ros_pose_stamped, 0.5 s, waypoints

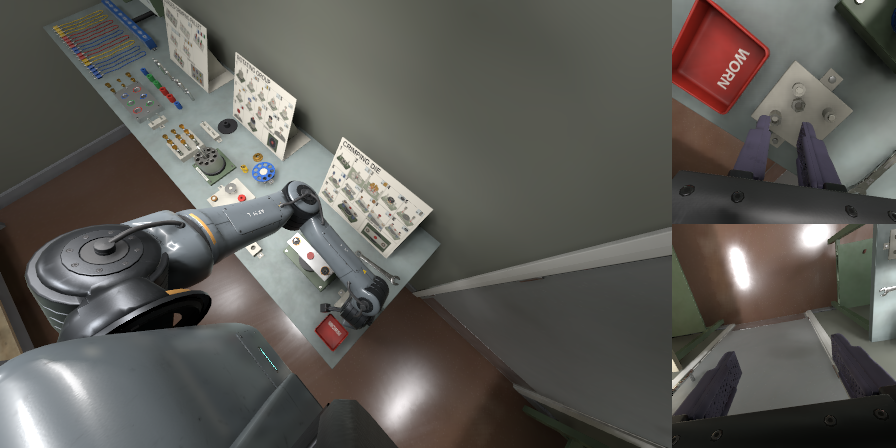R 355 -504 611, 0 0 -100, 0 100 0, 94. L 237 1 84, 0 1 -100, 88 47 0, 30. Base. Head 45 69. Camera 200 39 931, 26 26 -93, 71 -71 0
right_pose: {position: {x: 0.3553, y: -0.5040, z: 0.6110}, orientation: {x: 0.000, y: -1.000, z: 0.001, w: 0.000}}
right_gripper: {position: 0.0940}
left_pose: {position: {x: 0.2368, y: 0.0013, z: 0.0842}, orientation: {x: -0.514, y: -0.858, z: -0.003, w: 0.002}}
left_gripper: {position: 0.0299}
base: {forward: 0.0000, left: 0.0000, turn_left: 0.000}
head: {pan: 0.784, tilt: 1.200}

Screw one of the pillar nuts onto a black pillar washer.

right_pose: {position: {x: 0.3552, y: -0.5038, z: 0.6109}, orientation: {x: 0.000, y: -1.000, z: 0.000, w: 0.000}}
left_pose: {position: {x: 0.2346, y: -0.0146, z: 0.0684}, orientation: {x: -0.503, y: -0.864, z: -0.002, w: 0.000}}
base: {forward: -0.0001, left: 0.0000, turn_left: 0.000}
head: {pan: 0.781, tilt: 1.200}
